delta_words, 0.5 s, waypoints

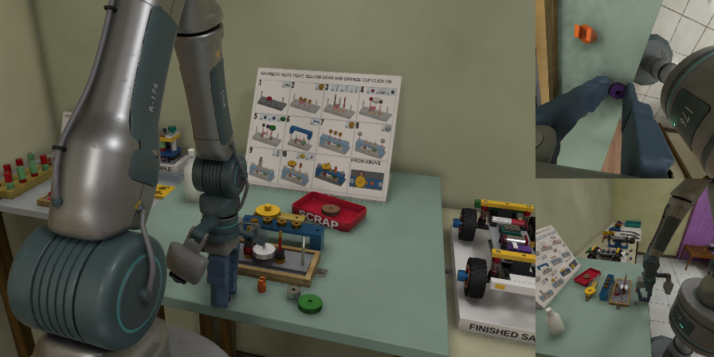R -88 568 728, -3 100 -9, -29 -9 -95, 25. Base. Camera 579, 0 40 91, 100 0 0

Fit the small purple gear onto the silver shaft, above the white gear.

R down 1 away 1 tipaway 0 close 7 B500500500
